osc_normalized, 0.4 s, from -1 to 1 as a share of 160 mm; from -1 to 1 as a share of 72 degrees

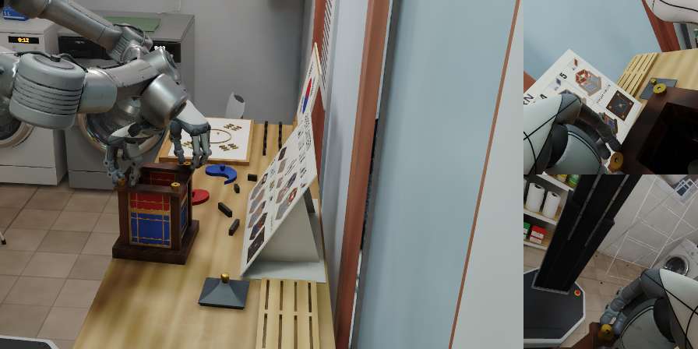R 455 -48 195, 0 0 -100, -87 50 0, 24, tips 15 30 134, 26 71 136, 6 71 135, -11 44 71. L 575 74 195, 0 0 -100, -87 50 0, 23, tips 15 -31 134, 25 -70 135, 7 -71 136, -11 -43 71. Base. Camera 848 -1397 842, -6 91 -41, 100 9 4

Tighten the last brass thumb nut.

[-0.026, 0.003, -0.004, 0.000, 0.000, 0.000, 0.77, 0.006, 0.030, 0.002, -0.002, -0.023, -0.002, 0.000, -0.036, 0.000, 0.000, 0.000, 0.000, -0.015, -0.023, -0.005, 0.003, 0.001, 0.000, 0.70, 0.005, -0.020, 0.008, 0.000, 0.019, 0.000, -0.001, 0.034, -0.001, 0.000, 0.000, 0.000, 0.000, 0.000, 0.000]
